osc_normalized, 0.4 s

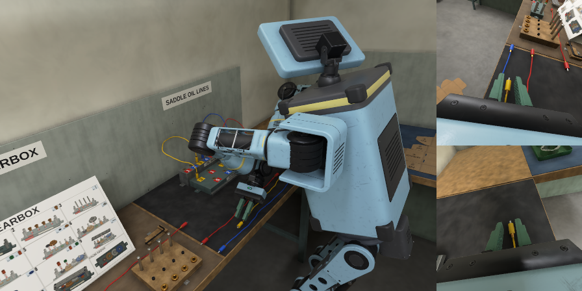R 314 -263 41, 7 -82 -57, -100 -8 -1, 26. L 271 241 45, -8 82 -57, 100 9 -2, 23. Base. Camera -239 915 760, 59 -67 -44, -77 -63 -8

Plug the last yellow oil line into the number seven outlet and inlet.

[-0.002, -0.010, -0.101, 0.000, 0.000, 0.000, 0.64, 0.016, -0.003, -0.120, -0.002, -0.006, -0.011, 0.64, 0.000, 0.000, 0.000]
